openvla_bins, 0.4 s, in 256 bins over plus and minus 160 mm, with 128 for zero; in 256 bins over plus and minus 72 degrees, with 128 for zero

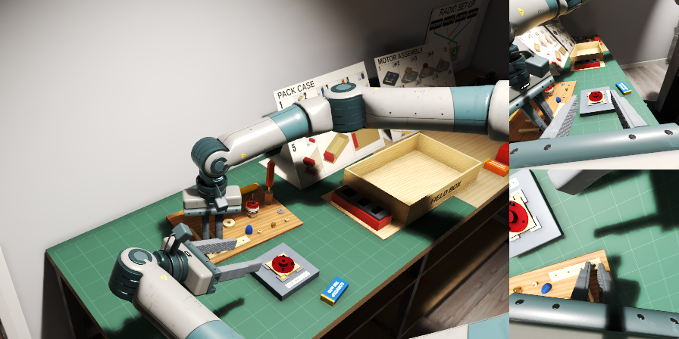R -103 189 1157, -4 83 55, -99 6 -16, 15. L -25 177 989, 69 0 72, 64 45 -62, 70. Base. Camera 835, 5 -83 -56

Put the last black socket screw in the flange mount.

128 128 128 128 128 128 21 128 128 128 128 128 128 139 128 128 128
